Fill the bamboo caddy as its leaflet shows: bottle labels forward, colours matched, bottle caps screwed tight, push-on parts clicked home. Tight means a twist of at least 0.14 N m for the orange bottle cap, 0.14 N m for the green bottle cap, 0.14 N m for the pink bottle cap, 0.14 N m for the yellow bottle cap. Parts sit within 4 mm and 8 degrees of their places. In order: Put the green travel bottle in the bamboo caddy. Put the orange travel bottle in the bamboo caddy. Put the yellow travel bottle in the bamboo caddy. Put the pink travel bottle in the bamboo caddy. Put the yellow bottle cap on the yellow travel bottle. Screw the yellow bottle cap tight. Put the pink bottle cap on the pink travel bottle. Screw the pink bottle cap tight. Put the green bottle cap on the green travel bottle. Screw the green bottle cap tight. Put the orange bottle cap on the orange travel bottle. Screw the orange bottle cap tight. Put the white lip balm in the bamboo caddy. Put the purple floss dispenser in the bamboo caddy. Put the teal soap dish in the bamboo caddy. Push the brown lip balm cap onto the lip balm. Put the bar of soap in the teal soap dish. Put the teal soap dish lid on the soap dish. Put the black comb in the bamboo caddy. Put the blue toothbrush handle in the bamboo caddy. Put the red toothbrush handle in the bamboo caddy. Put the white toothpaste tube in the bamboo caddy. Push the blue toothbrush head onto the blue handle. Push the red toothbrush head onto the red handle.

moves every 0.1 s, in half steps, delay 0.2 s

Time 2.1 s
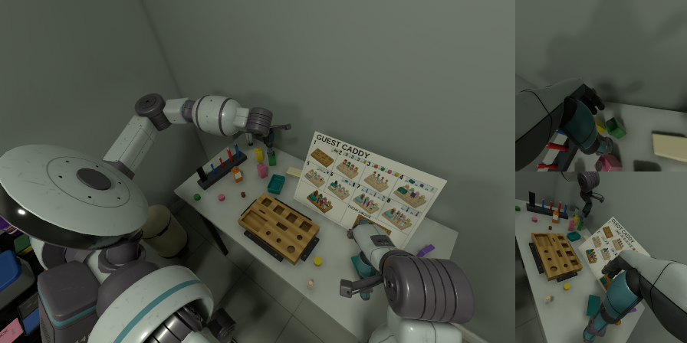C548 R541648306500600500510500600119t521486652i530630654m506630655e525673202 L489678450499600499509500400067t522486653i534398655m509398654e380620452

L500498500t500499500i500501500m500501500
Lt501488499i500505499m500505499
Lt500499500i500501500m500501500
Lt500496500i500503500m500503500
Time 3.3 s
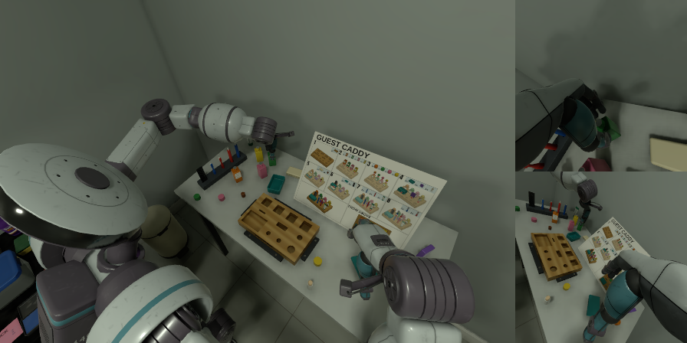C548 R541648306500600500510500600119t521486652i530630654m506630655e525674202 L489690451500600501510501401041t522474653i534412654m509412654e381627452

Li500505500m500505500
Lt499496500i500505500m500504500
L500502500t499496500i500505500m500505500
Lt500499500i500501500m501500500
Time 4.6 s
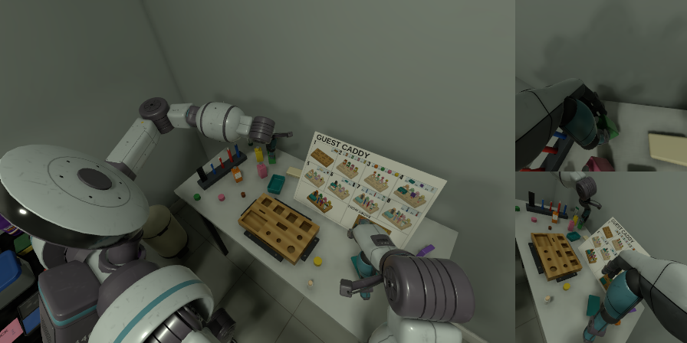C548 R541649306500600500510500600119t521486652i530630654m506630655e525674202 L489683448500600501498501400028t522468653i534420654m509419654e378622453

L501440474498542499500
L500452467498552499500
L502466458500566500500e450496507
L501482448500582500500e442502507
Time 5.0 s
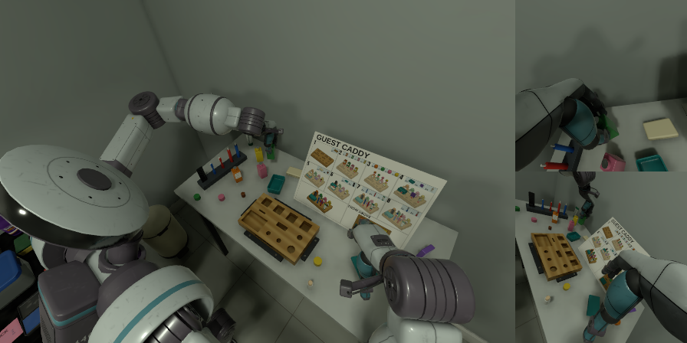C548 R541649306500600500510500600119t521486652i530630654m506630655e525674202 L490671443500600501469501405028t522469653i534420654m509419654e370617453

L501492441497594501500e438516510
L502498436497600501500e443528510
L502502436498602499500e457532507
L505498438497600498500e472530506
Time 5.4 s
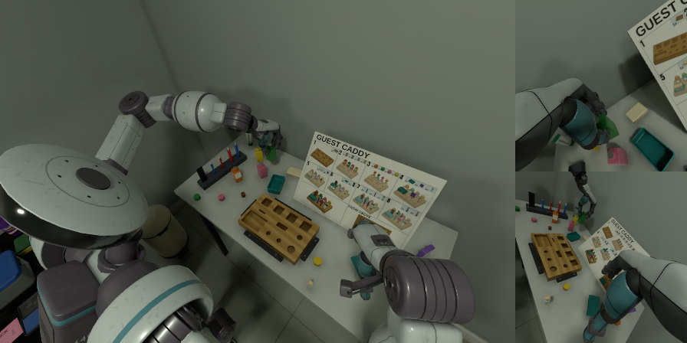C548 R541648306500600500510500600119t521486652i530630654m506630655e525674202 L490667433499600501427500432028t522469653i534420654m509419654e362617454

L504500440496596499500e489534505
L503504442496594499500e509540504
L505500441497594498500e528538502
L504504440497594501500e549540499
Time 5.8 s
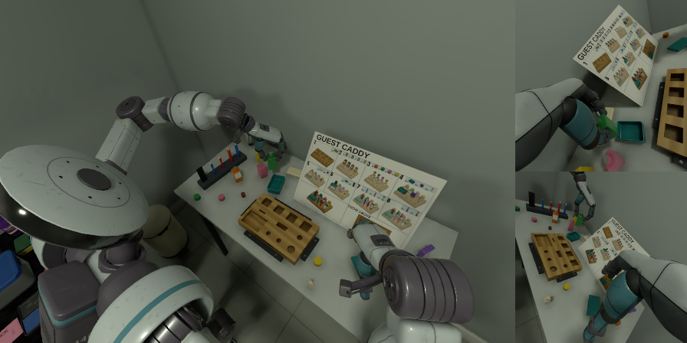C548 R541648306500600500510500600119t521486652i530630654m506630655e525674202 L491667419499600502400499504028t522469653i534420654m509419654e357625456

L505504438499598502500e568542495
L506506437498600503500e586544490
L504518436498598503500e596546485
L506524437498594503500e603540479
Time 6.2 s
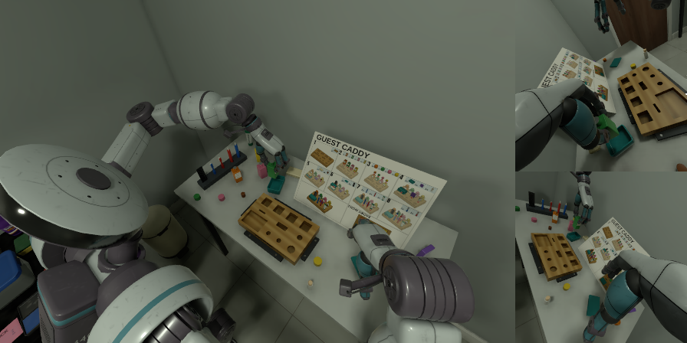C548 R541648306500600500510500600119t521486652i530630654m506630655e525673202 L491667407501600502425499566028t522469653i534420654m509419654e370633455

L505528438498594503500e607534473
L505530438499594504500e609528466
L505530438501592503500e610522460
L504530440501592503500e609516455
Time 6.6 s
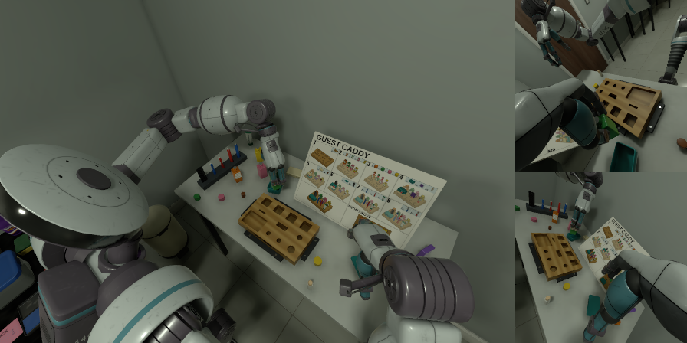C548 R541649306500600500510500600119t521486652i530630654m506630655e525673202 L492671396501600501475499597028t522469653i534420654m509419654e384638452

L504530440501590503500e605512450
L502528446502580504500e591502453
L502520458502562504500e568480463
L502512475502540504500e542468477
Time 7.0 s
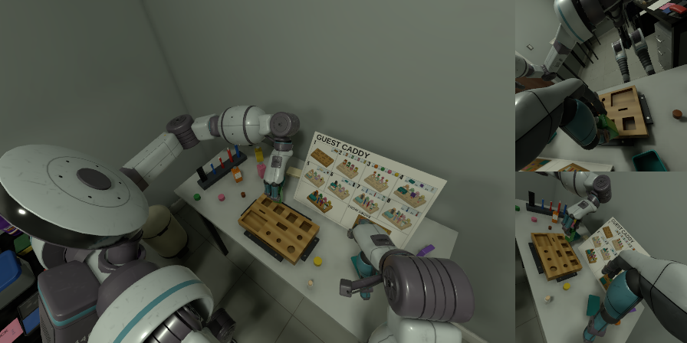C548 R541648306500600500510500600119t521486652i530630654m506630655e525673202 L493677384501600500538500592028t522469653i534420654m509419654e405642443

L501504488e519476489
hold
L499500502500500500500t502482496i499509498
hold
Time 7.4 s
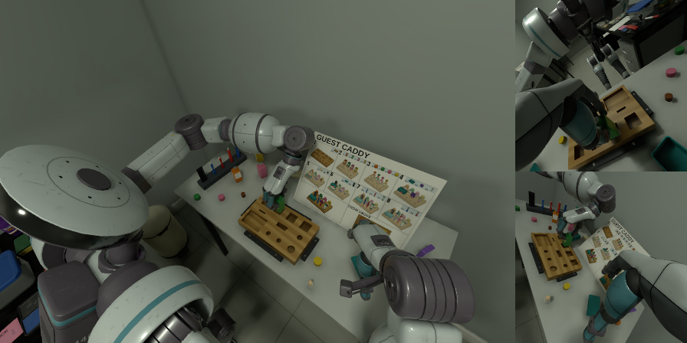C548 R541648306500600500510500600119t521486652i530630654m506630655e525674202 L493680378500600500565500576028t522469653i534420654m509419654e415638438

R500500500
L500502500
L498506499501498503500e500490500
L498512499e496482502
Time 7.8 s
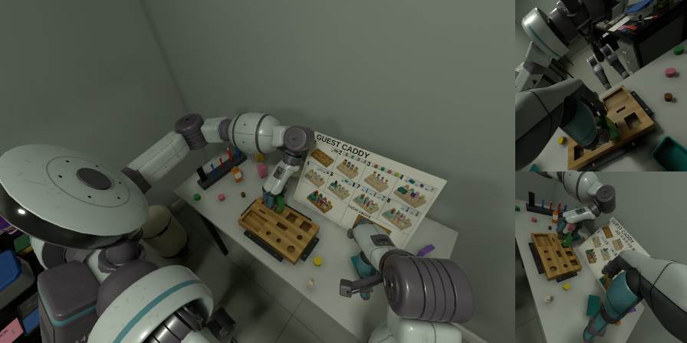C548 R541648306500600500510500600119t521486652i530630654m506630655e525674202 L493680378500600500565500576028t522469653i534420655m509419654e415638438

L498518499e496482502
L498526499500498500500e496492502
L498530499e496504502
L500528500e496512502
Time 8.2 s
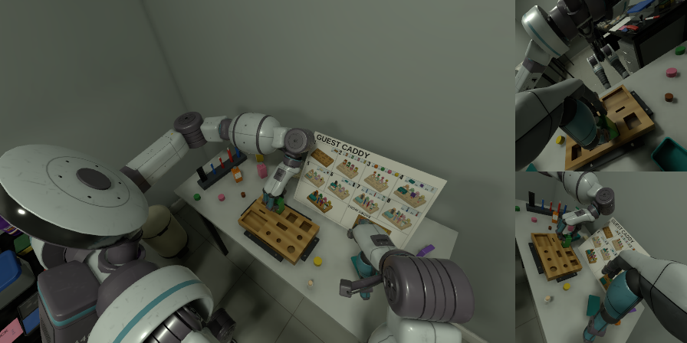C548 R541648306500600500510500600119t521486652i530630654m506630655e525674202 L493682378499600501564500577028t522469653i534420655m509419654e414636438

L500524500e500512500
L500514500
L500506500
hold
